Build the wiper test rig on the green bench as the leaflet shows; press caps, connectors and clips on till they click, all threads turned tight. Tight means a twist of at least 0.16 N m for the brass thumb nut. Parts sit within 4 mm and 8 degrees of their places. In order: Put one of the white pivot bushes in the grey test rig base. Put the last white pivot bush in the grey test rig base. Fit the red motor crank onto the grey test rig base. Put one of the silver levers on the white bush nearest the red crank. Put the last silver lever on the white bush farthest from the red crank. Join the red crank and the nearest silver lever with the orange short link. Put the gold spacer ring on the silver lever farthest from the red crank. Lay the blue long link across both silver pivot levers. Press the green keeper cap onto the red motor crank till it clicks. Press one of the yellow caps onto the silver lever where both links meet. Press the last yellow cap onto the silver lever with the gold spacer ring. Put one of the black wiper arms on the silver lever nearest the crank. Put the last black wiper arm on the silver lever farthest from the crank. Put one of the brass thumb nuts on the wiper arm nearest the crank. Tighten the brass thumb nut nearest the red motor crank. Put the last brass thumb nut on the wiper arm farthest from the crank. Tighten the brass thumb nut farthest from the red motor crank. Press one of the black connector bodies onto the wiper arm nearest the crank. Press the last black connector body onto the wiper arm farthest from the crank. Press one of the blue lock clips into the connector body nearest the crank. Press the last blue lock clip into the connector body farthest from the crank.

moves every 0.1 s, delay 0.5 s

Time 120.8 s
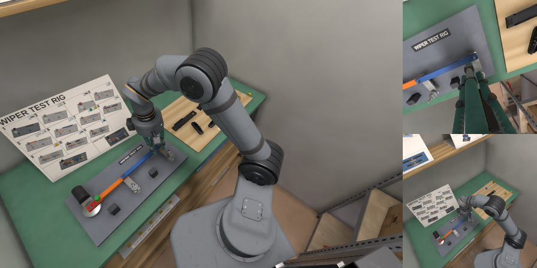C553 R458657356498600500540501591031e503555330

R538501538500514499500
R538501539500515500500
R539502539501515500500
R540502539501515499500
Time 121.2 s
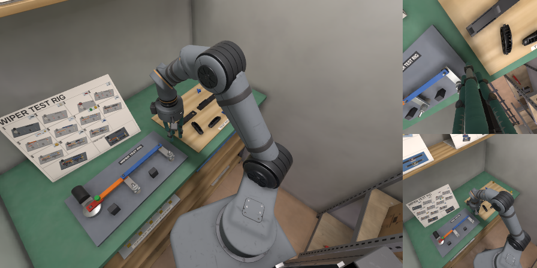C553 R474658371499600500558501582031e511555335

R538501538501514499500
R538501538501514500500
R538501538501515500500e519516521
R539501539500515499500
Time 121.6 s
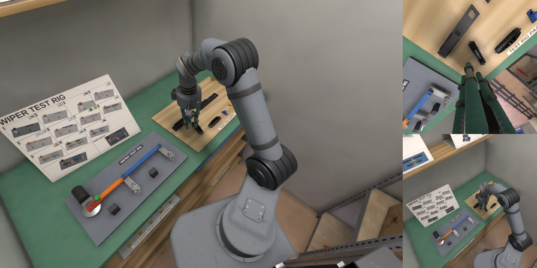C553 R491658388499600500574501567031e520556344

R539502539501514499500
R538502539501514500500
R538502538501515500500
R539501539501515499500
